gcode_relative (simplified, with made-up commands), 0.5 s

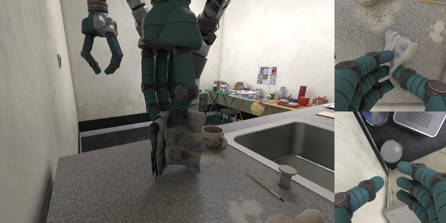R 552 -198 253, 1 0 -100, -35 94 0, 28, tips 0 -29 232, 37 27 234, 0 27 234, -37 27 234. L 873 240 166, 2 1 -100, 70 71 2, 1, tips 0 18 232, 37 -5 233, 0 -11 235, -37 0 233. Camera 1263 364 288, -91 -31 -28, -32 95 0

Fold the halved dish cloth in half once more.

T1 G91 G1 X0.0 Y0.0 Z0.0 A0.0 B0.0 C0.0 S27.9
T2 G91 G1 X-40.0 Y-42.6 Z-38.7 A7.0 B-6.8 C-0.6 S0.5
